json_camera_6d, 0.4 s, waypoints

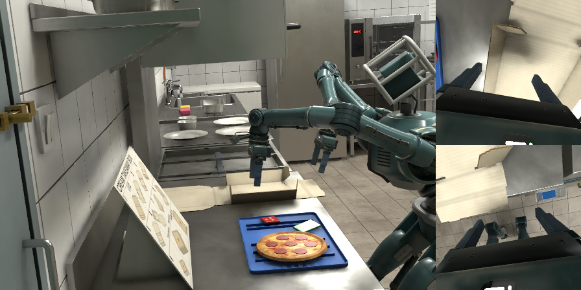R 374 78 1975, -24 95 19, -6 -21 98, 110. L 125 114 1785, -7 98 16, -6 -16 98, 108. Base. Camera 575, -7 -97 -21
{"right": {"position": [0.374, 0.078, 1.975], "rotation": [-0.970, -0.220, -0.102, -0.056, -0.206, 0.977], "gripper": 0.110}, "left": {"position": [0.125, 0.114, 1.785], "rotation": [-0.995, -0.061, -0.075, -0.064, -0.165, 0.984], "gripper": 0.108}, "base": [0.000, 0.000, 0.000]}

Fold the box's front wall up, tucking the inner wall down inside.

{"right": {"position": [0.379, 0.118, 1.985], "rotation": [-0.970, -0.220, -0.102, -0.056, -0.206, 0.977], "gripper": 0.110}, "left": {"position": [0.134, 0.170, 1.794], "rotation": [-0.995, -0.061, -0.075, -0.064, -0.165, 0.984], "gripper": 0.108}, "base": [-0.001, 0.000, 0.000]}
